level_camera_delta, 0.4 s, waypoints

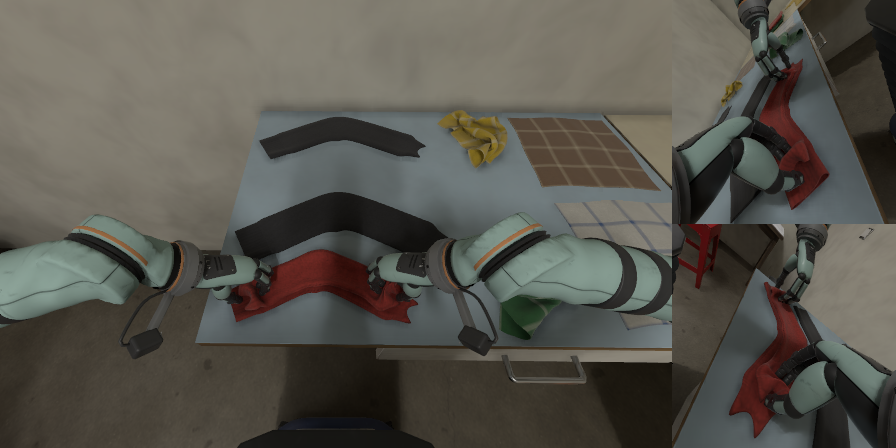R 86 420 165, 0 100 0, -88 0 47, 22, tips 13 22 104, 18 57 105, 3 57 106. L -137 420 162, 0 100 0, -89 0 -46, 24, tips 12 -21 105, 18 -58 105, 3 -58 105. Base. Head 0 38. Camera 567, 0 82 58, 100 0 0

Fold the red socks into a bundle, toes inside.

R504500497500501500514t500491500i500509500m500509500 L495500498500499500512t501509500i500491500m500491500 B501501500 E501500
